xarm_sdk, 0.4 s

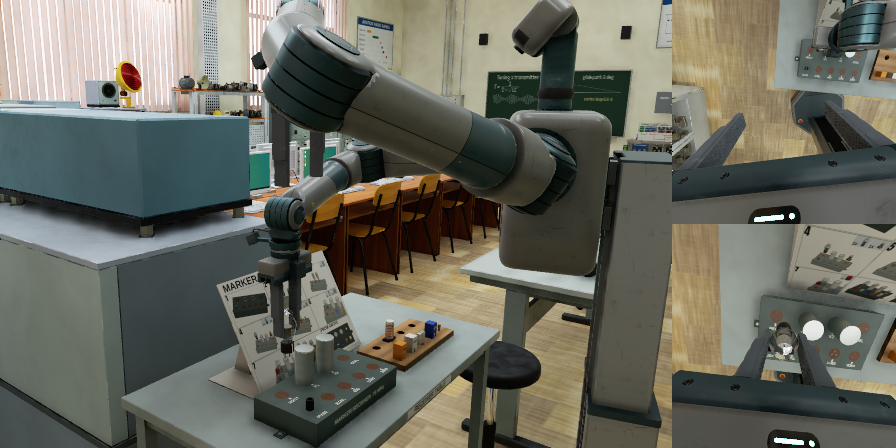R 565 136 212, -1 -1 -100, -24 -97 1, 42. L 454 302 579, 0 0 -100, 0 -100 0, 128. Base. Camera 28 1200 709, 36 -91 -21, -93 -37 2
right.set_servo_cartesian([564.7, 136.1, 212.1, 179.2, 0.6, -13.8])
right.set_gripper_position(280)
left.set_servo_cartesian([454.4, 301.6, 579.2, -180.0, 0.1, 0.0])
left.set_gripper_position(850)
base.move(0.0, 0.0, 0.0)

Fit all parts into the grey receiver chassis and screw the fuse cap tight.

right.set_servo_cartesian([569.2, 154.6, 142.0, 180.0, 0.0, -13.8])
right.set_gripper_position(208)
left.set_servo_cartesian([454.5, 300.8, 579.2, -180.0, 0.1, 0.0])
base.move(-0.1, -0.1, 0.0)
